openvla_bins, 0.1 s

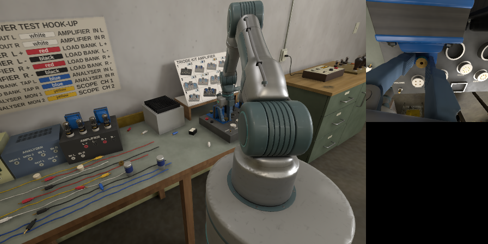R 269 -22 1099, 13 86 50, 94 -26 20, 28. Base. Camera 589, -7 -87 -49

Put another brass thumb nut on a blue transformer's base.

128 128 128 129 129 129 109 128 128 128
